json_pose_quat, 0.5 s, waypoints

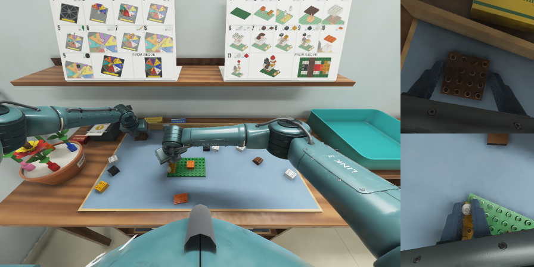R 472 129 43, 33 24 -91, 59 -81 0, 14. L 648 317 25, 43 5 -90, 11 -99 -1, 74. Base. Head 0 42. Camera 113 0 511, 74 0 -67, 0 -100 0
{"right": {"position": [0.472, 0.129, 0.043], "rotation": [0.064, -0.930, -0.301, -0.200], "gripper": 0.014}, "left": {"position": [0.648, 0.317, 0.025], "rotation": [0.014, -0.974, -0.051, -0.220], "gripper": 0.074}, "base": [0.000, 0.000, 0.000], "head": [0.000, 0.732]}

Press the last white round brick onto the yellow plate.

{"right": {"position": [0.472, 0.129, 0.042], "rotation": [0.064, -0.930, -0.301, -0.202], "gripper": 0.025}, "left": {"position": [0.648, 0.319, 0.024], "rotation": [0.014, -0.974, -0.047, -0.221], "gripper": 0.034}, "head": [0.002, 0.732]}
